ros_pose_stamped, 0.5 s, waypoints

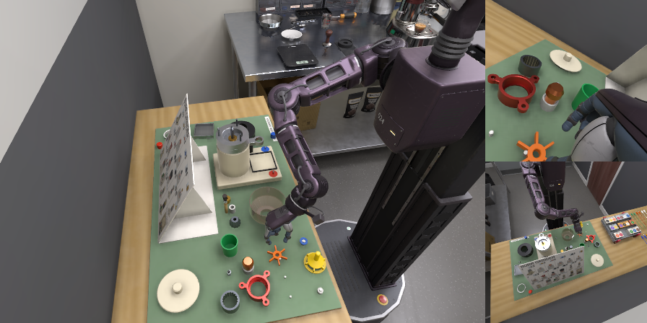R 440 138 879, 1 24 -97, 100 -3 0, 21, tips 13 16 104, 13 63 105, 5 36 63, -9 34 56, -18 32 50. Base. Camera 595 539 1665, -10 -68 -73, -99 17 -2
pose: {position: {x: 0.4404, y: 0.1376, z: 0.8791}, orientation: {x: -0.714, y: -0.690, z: -0.088, w: 0.084}}
gripper: {position: 0.0207}
thumb: {thumb_x: 0.0125, thumb_y: 0.0162, thumb_z: 0.1044}
index: {index_x: 0.0128, index_y: 0.0628, index_z: 0.1052}
middle: {middle_x: 0.0051, middle_y: 0.0363, middle_z: 0.0627}
ring: {ring_x: -0.0088, ring_y: 0.0336, ring_z: 0.0556}
little: {little_x: -0.0179, little_y: 0.0323, little_z: 0.0503}
base: {forward: 0.0000, left: 0.0000, turn_left: 0.000}

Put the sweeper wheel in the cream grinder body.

pose: {position: {x: 0.4405, y: 0.1517, z: 0.8426}, orientation: {x: -0.713, y: -0.690, z: -0.089, w: 0.083}}
gripper: {position: 0.0205}
thumb: {thumb_x: 0.0126, thumb_y: 0.0164, thumb_z: 0.1044}
middle: {middle_x: 0.0051, middle_y: 0.0363, middle_z: 0.0631}
ring: {ring_x: -0.0089, ring_y: 0.0336, ring_z: 0.0555}
little: {little_x: -0.0175, little_y: 0.0323, little_z: 0.0505}
base: {forward: -0.0001, left: 0.0001, turn_left: 0.000}
